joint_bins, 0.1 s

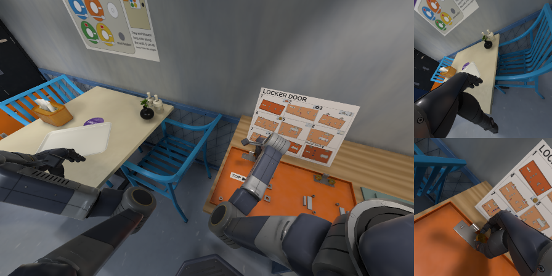R joints -32 37 74 91 -20 -67 -27, 528 -349 45, 0 0 -100, 93 -37 0, 10, tips 16 29 124, 16 63 125, 7 45 63, -10 43 55, -22 41 51. L joints -12 50 55 113 -17 -114 -53, 449 351 222, 0 0 -100, -100 0 0, 96, tips 15 12 123, 21 -106 124, 4 -106 125, -13 -107 122, -28 -104 102. Torso joints 605. Base. Camera 112 -15 667, 67 -13 -73, -19 -98 0

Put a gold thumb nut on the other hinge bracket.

128 128 128 128 128 129 128 0 128 128 128 128 128 128 128 128 128 128 128 128 128 128 128 128 128 128 128 128 128 128 255 128 128 128 128 128 128 128 128 128 128 128 128 128 128 128 128 128 128 128
